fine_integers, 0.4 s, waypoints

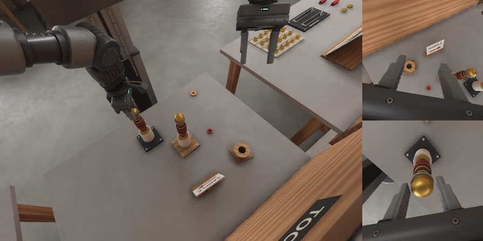R 359 -111 248, 0 0 -100, 89 -46 0, 44. L 580 221 435, 53 -47 -71, -67 -74 0, 55. Base. Camera 788 -123 756, -48 22 -85, 57 81 -11
35877,-11142,24820,-26866,-16242,56,4411,58018,22067,43512,25019,-9576,10309,5517,0,0,0

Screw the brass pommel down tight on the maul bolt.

35892,-11052,24858,-16441,-26750,-2,4410,58004,22098,43507,25017,-9574,10310,5517,-1,1,0
